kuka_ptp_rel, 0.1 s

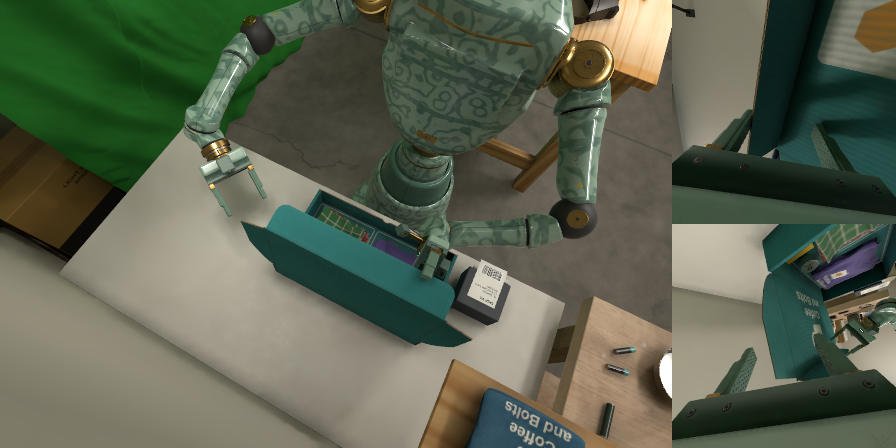R joints 56 58 -51 75 145 -62 -55, 591 -302 1033, 45 78 -43, -87 50 0, 81. L joints 67 31 -98 92 -32 -100 59, 605 141 1095, 87 0 49, 49 0 -87, 80. Torso joints 368. Base. Camera 856 67 1864, -35 -17 -92, -47 88 2

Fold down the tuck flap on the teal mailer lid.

L: PTP_REL {A1 0.17, A2 1.73, A3 0.73, A4 5.12, A5 3.74, A6 -0.41, A7 -3.67}
L: GRIP(80.1)
